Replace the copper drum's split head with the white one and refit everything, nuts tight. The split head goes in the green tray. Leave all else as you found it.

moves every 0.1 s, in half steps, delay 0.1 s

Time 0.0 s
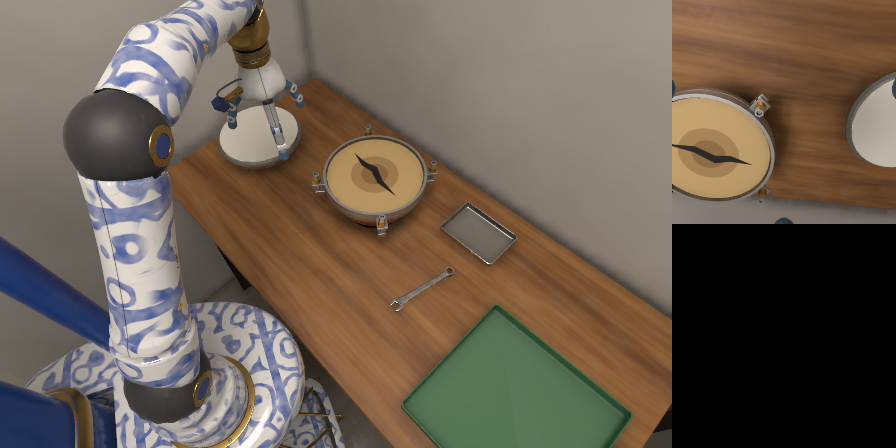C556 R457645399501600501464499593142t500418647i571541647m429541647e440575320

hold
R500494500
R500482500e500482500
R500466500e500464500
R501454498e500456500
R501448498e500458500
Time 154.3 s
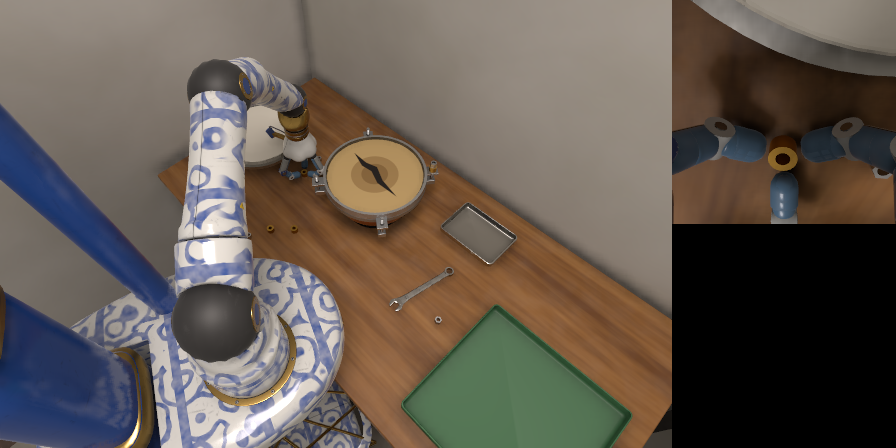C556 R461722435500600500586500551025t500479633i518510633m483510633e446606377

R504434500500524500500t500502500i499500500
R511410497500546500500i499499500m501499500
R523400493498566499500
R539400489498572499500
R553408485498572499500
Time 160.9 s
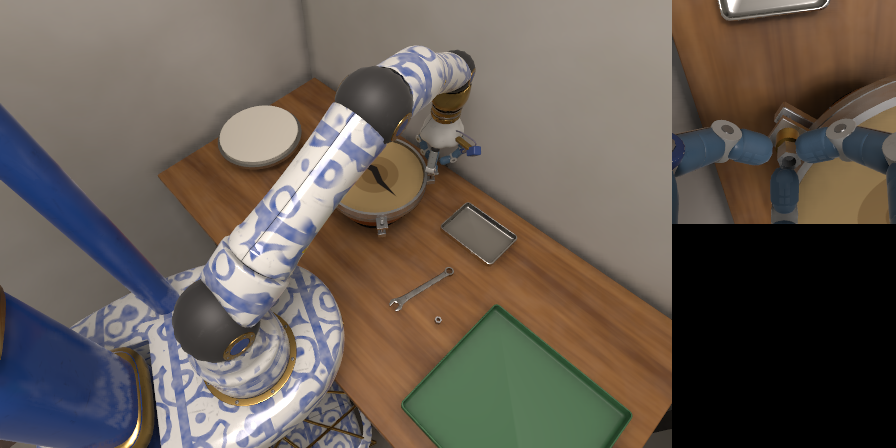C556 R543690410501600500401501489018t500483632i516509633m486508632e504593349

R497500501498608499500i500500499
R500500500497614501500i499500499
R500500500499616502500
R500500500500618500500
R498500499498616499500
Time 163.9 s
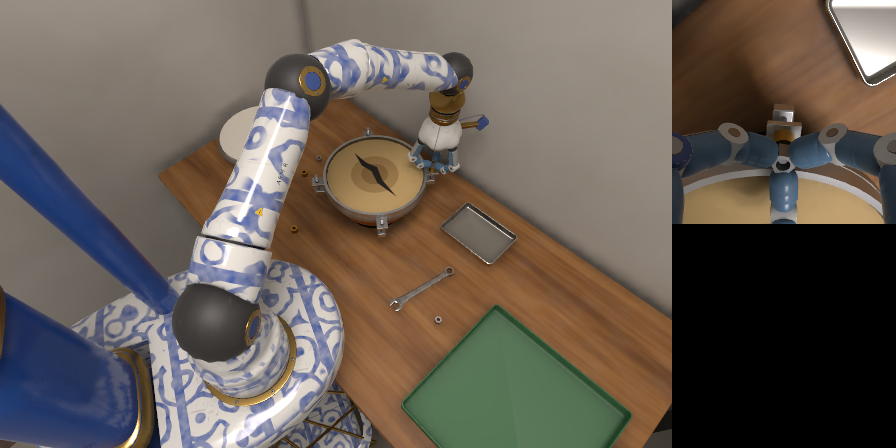C556 R543690410500600500469500405010t500487632i511506632m488507632e478602370

R500498500502384501500t500503498i496498497m505497497
R500498500502384501500t500504498i495497497e513490489
R500498500502382501500t500504497i494497496m506497496
R501496498502382501500t500505497m507496496
R501496498501382503500
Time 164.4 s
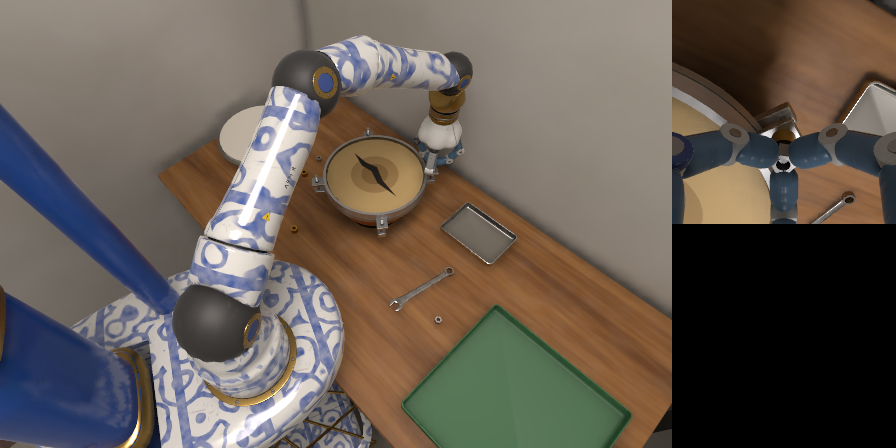C556 R543690410500600500577500436009t500488632i511506632m489507632e483597366

R501496498502382501500m506496496
R503496499502384501500
R503496499502384501500
R503496499502384501500
R501496498502384501500
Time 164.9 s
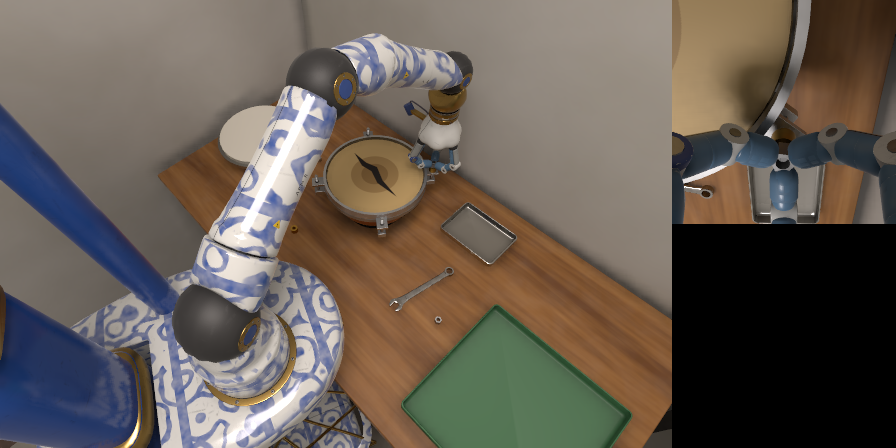C556 R543690410500600500591500542009t500487632i511506632m489506632e489594361

R503496499502382501500e518492485
R504496498502384501500
R504496498502382501500
R504496498502382501500
R504496498502382501500
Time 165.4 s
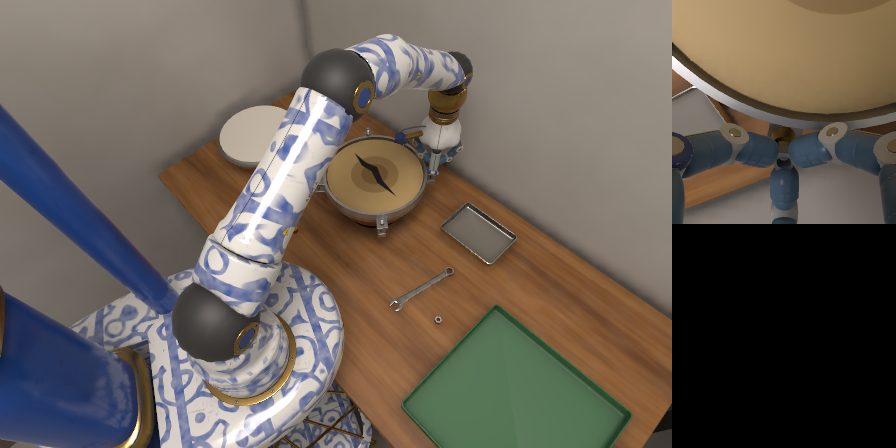C556 R542690410500600500513500599009t500487632i511506632m490506632e493592357

R504496498502384501500
R503494499502382501500
R504494498502382501500
R504496498502384501500
R503496499500394500500t500501499i497498498m503498498e513502487
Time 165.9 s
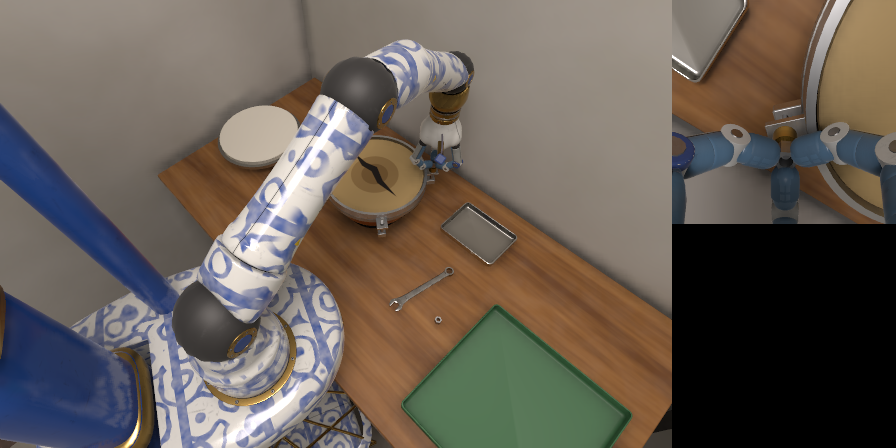C556 R542690410500600500410500545009t500489632i512507633m489507632e501592351

R504496498500410500500t500499501i500499500m501500500
R502498497502440501500t500498501i501500500m499500500
R502500497502476501500t500497500i502500499m499500499
R501500498500496500500t500497500m499501499
Rt500496500i503501500m499501499
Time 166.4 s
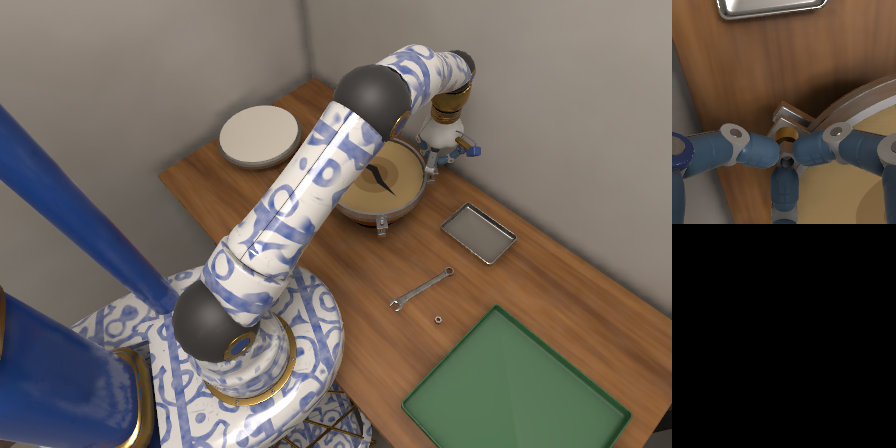C556 R543690410500600500401500488013t500487632i513508633m487508633e503592349

Ri502501500m499501499
hold
R500500500500512500500
R498500499500554500500
R497500501498596499500
